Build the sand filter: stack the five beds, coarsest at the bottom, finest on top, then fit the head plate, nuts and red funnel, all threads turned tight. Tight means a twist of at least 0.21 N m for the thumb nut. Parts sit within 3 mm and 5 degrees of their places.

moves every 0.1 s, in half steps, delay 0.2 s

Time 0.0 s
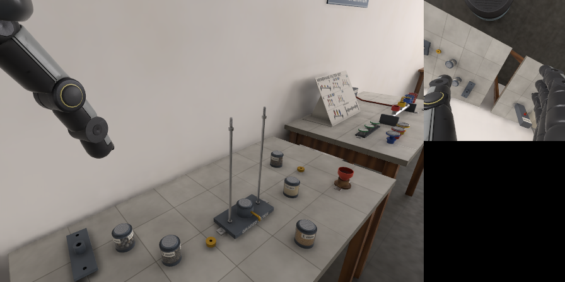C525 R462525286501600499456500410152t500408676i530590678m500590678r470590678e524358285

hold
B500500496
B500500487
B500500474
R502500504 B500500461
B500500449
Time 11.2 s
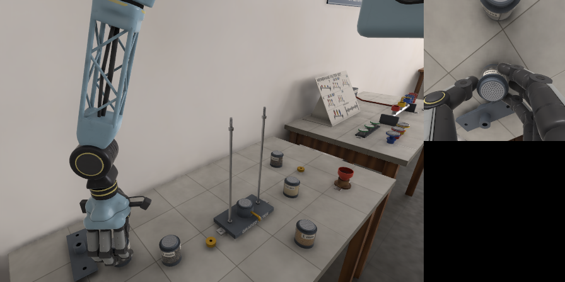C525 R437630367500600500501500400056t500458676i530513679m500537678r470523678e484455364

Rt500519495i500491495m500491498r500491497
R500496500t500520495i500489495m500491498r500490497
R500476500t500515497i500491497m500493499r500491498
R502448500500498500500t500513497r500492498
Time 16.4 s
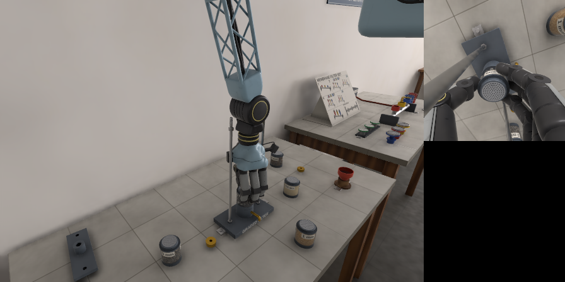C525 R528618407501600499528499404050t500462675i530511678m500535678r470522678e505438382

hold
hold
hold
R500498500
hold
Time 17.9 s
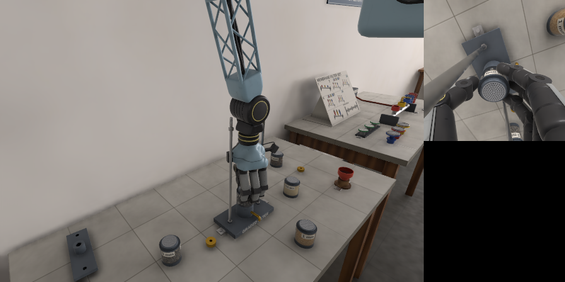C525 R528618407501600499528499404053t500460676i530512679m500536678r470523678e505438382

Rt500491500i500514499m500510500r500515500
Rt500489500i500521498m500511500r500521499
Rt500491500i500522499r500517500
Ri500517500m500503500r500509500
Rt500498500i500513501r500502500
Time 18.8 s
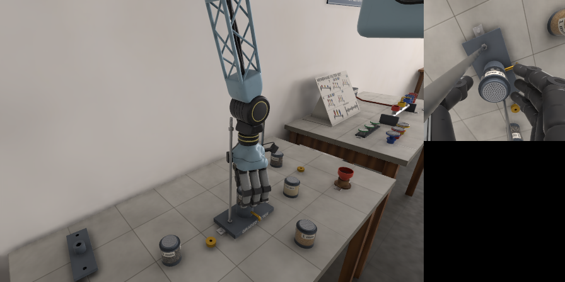C525 R528618407501600499528499404077t500448676i530542678m500548678r470545678e505438382

R500424500t500503500
R500396498t500503500m500499500
R500378498
R500370498
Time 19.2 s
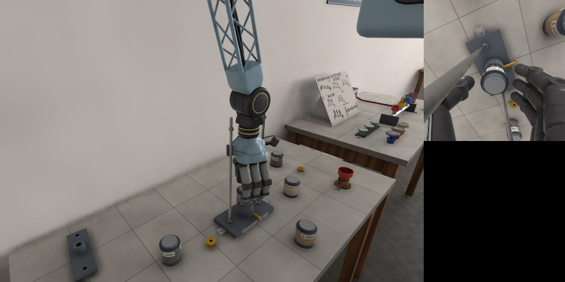C525 R527610407501600499528499404071t500451676i530544678m500545678r470545678e505430381

R500372498
R502380496
R511402487
R522428474
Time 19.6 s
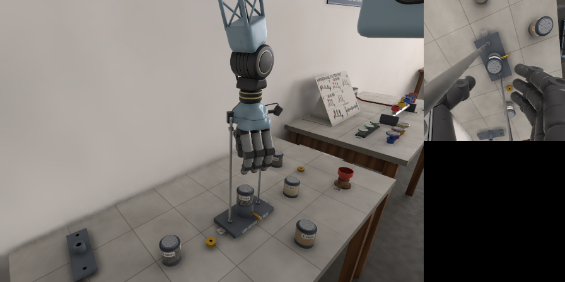C525 R527584407500600500528500404069t500452676i530544678m500545678r470545678e503408370

R544456451
R566478433
R586486435
R598480450
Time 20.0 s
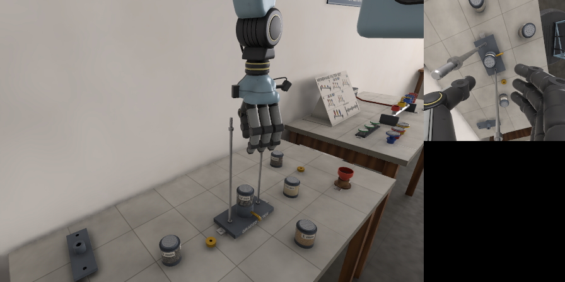C525 R532569402501600500528500404069t500453676i530544678m500545678r470545678e506393363

R604468485
R601458518
R598460554
R592468582500500500500
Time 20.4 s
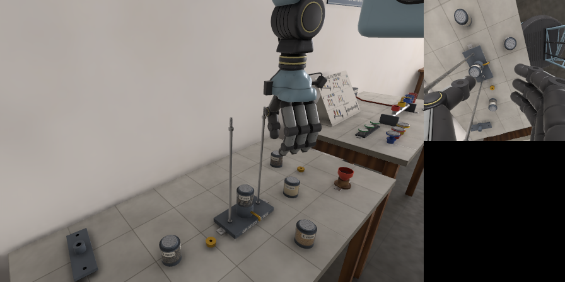C525 R548565392501600500528499404069t500453676i530544678m500545678r470545678e521385369

R578488601
R561506613
R542526620
R526542623
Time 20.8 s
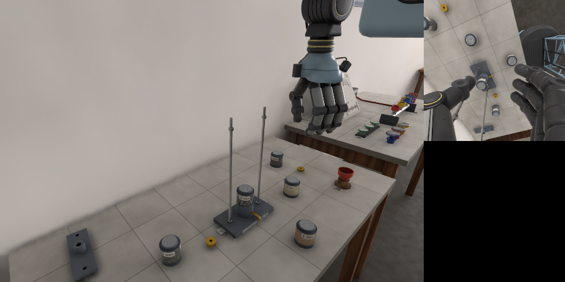C525 R569558407500600500528500404069t500453676i530544678m500545678r470545678e530384374

R512554621
R502560619
R496562618
R494564618
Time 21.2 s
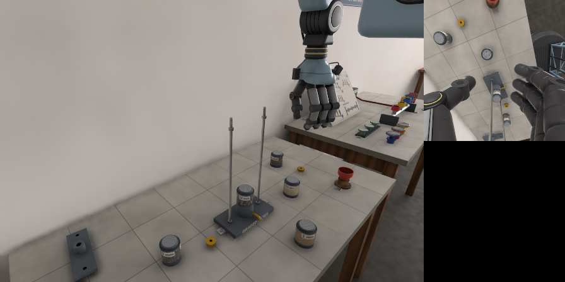C525 R575565431500600499528499404069t500453676i530544678m500545678r470545678e529400385

R494566618
R494566616
R494566616
R494566616
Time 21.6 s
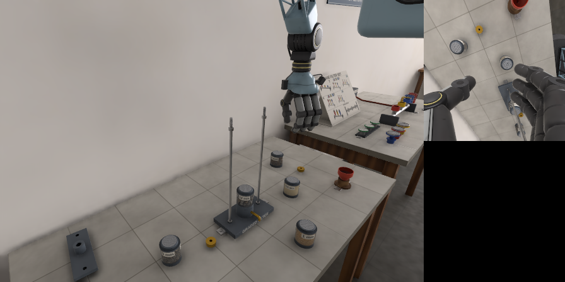C525 R575578455501600498528498404069t500453676i530544678m500545678r470545678e529422394

R495576608
R494590596
R494598572
R494596548
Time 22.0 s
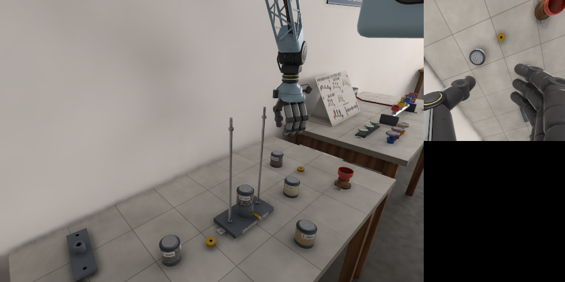C525 R575592478501600498528498404069t500453676i530544678m500545678r470545678e535446401

R496580526
R497560512
R496534504
hold
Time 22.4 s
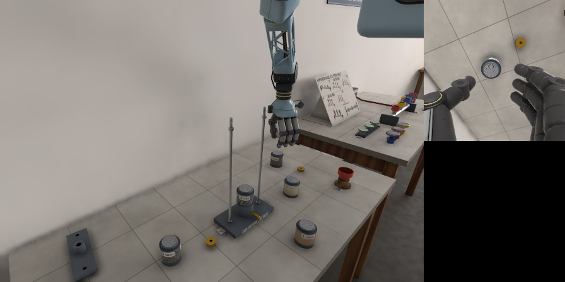C525 R575610489501600498528498404069t500453676i530544678m500545678r470545678e544469404

R498502500
R500500500502500500500
hold
hold
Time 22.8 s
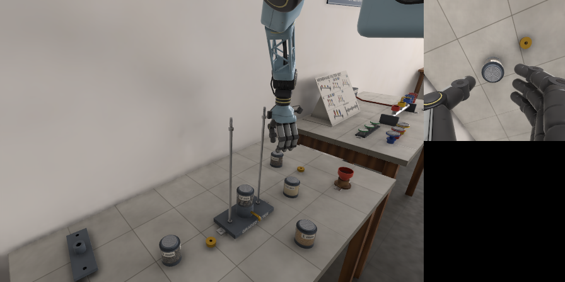C525 R574615489500600500528500404069t500453676i530544678m500545678r470545678e545473404

R500514502
R500534504
R502556504
R501562506
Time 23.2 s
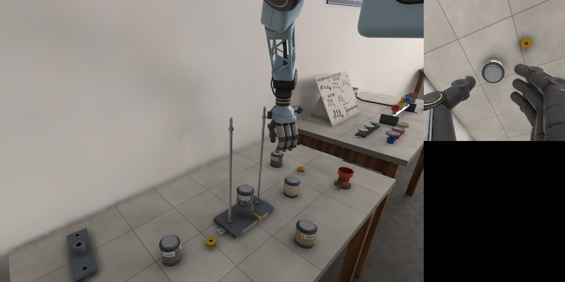C525 R574615489500600500528500404069t500453676i530544678m500545678r470545678e545474404

R502558502
R500546500
R500528500
hold
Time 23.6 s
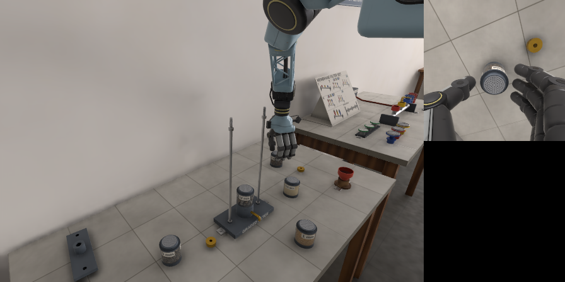C525 R574627490500600500528500404069t500453676i530544678m500545678r470545678e550486402

hold
hold
Ri500499500m500499500
Rt500504500i500496500m500496500r500496500
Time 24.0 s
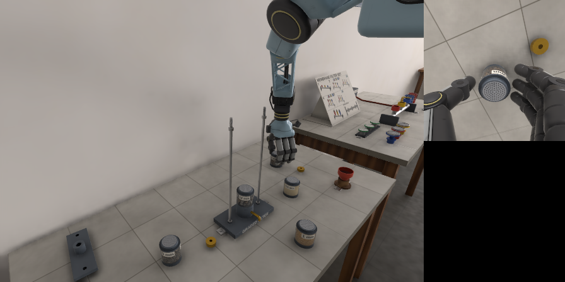C525 R574631490500600500528500404069t500453676i530544678m500545678r470545678e552490402

Rt500505500i500495500m500495500r500495500
Rt500505500i500495500m500495500
Rt500505500i500495500m500495500r500495500
Rt500505500i500495500m500495500r500495500
Rt500505500i500495500m500495500
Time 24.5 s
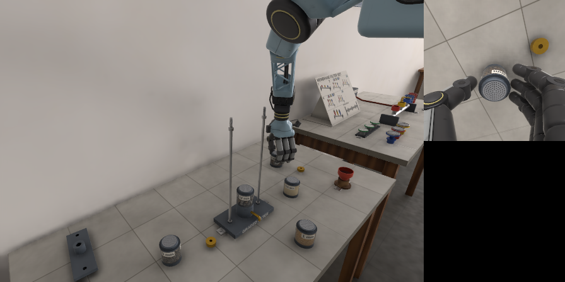C525 R574631490500600500528500404063t500456676i530541678m500541678r470541678e552489402

Rt500505500i500495500m500495500r500495500
Rt500505500i500495500m500500499r500495500
Rt500499500i500495500m500501500r500495500
Rt500499500i500495500r500495500
